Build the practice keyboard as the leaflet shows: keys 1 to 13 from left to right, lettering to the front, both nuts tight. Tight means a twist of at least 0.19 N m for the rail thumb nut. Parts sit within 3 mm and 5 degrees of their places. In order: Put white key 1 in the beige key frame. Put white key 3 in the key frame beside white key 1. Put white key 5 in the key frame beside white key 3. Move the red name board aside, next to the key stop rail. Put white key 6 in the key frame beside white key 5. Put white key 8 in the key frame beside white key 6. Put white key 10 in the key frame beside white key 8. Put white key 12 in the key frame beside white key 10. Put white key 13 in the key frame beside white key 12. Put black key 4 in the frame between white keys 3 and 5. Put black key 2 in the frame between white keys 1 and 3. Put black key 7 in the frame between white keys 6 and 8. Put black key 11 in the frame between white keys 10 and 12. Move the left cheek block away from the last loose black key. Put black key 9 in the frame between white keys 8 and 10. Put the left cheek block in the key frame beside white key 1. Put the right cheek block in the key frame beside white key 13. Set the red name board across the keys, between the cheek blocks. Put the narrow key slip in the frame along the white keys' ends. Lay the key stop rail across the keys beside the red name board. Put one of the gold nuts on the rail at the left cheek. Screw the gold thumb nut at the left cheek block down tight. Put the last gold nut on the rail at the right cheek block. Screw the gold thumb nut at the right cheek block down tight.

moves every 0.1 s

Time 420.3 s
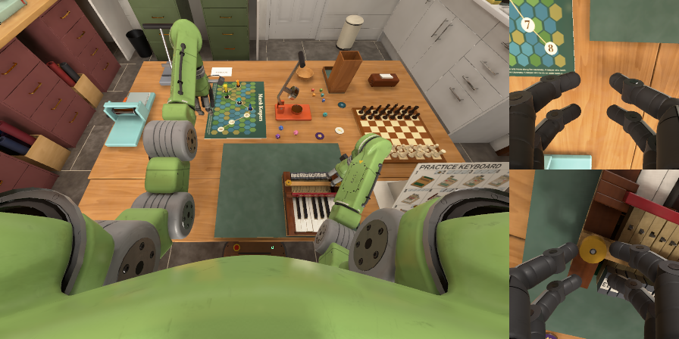C563 R588672323499600503407500462029t519478646i518523646m482521647r482478647e552623254 L448627383500600500500500400027t518522647i518479647m482479647r482522647e447582307 E500563

R502500500500515500500
hold
R499499499500502500500
hold
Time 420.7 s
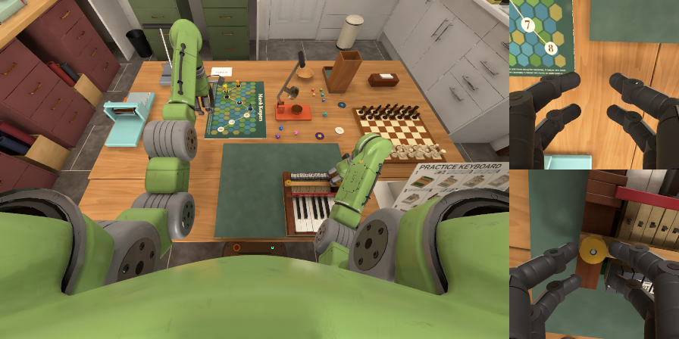C563 R588672323500600503402500479028t519478646i518522646m482521647r482478647e552623255 L448627383500600500500500400027t518522647i518479647m482479647r482522647e447582307 E500563

Rt500505500i500495500m500495500r500505500
hold
Ri500495500m500495500
Rt500499500i500495500m500495500r500505500
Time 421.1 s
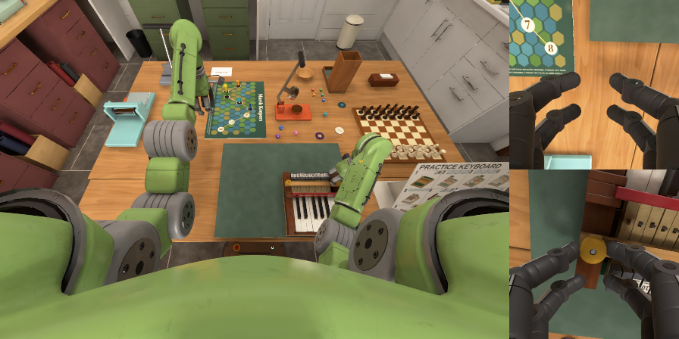C563 R588672323500600503402500478021t519481647i518519647m482517647r482483647e552623255 L448627383500600500500500400027t518522647i518479647m482479647r482522647e447582307 E500563

Ri500500499m500495500r500505500
Rm500495500r500505500
Ri500501500m500495500r500505500
Rm500495500r500505500
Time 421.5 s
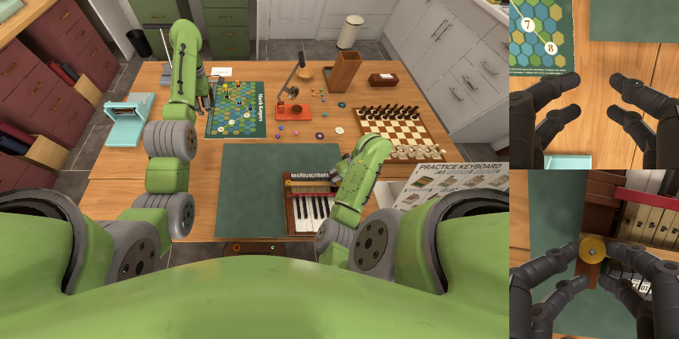C563 R588672323500600502402500478023t519479647i518519646m482511647r482488647e553623255 L448627383500600500500500400027t518522647i518479647m482479647r482522647e448582307 E500563

Rm500495500r500505500
Rm500494500r500505500
Rr500505500
Rt500506498i500492497m500493497r500506497
Rt500515494i500479491m500481489r500519489
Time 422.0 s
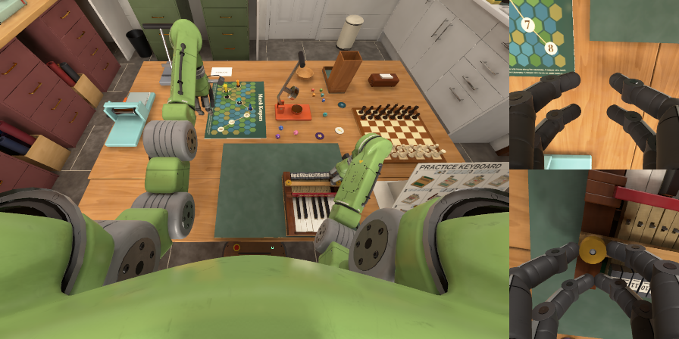C563 R588672323500600502402500478021t519481646i518518646m482506647r482493646e553623255 L448627383500600500500500400027t518522647i518479647m482479647r482522647e448582307 E500563

Rt500523490i500468484m500470480r500529481
R500499499t500524489i500467483m500469479r500531480
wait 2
R500499499500504500500m500470480
R502499499500512500500
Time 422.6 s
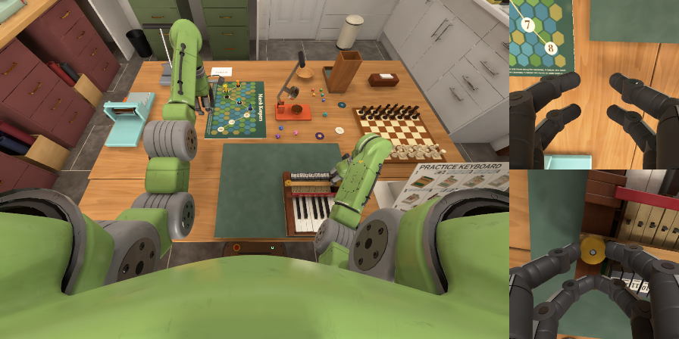C563 R588672323500600503402500480017t519483646i518516646m482504646r482495645e553624255 L448627383500600500500500400027t518522647i518479647m482479647r482522647e447582307 E500563

R503499499500518500500
R503499499500520500500
R503499499500520500500
R503499499500521500500
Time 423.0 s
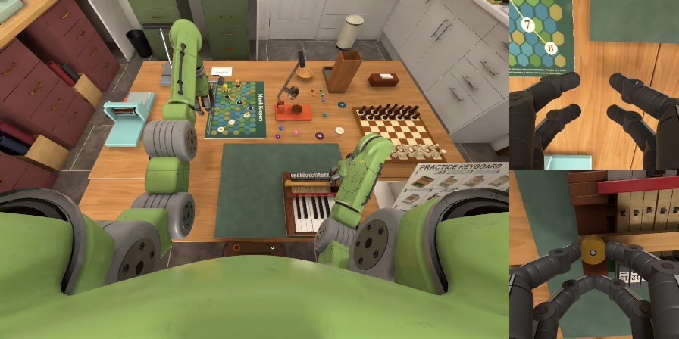C563 R590672323500600503400500504017t518483646i518516646m482504646r482495645e553625255 L448627383500600500500500400027t518522647i518479647m482479647r482522647e448582307 E500563

R503499498500521500500
R503499498500520500500
R503499498500520500500
R503499498500520500500
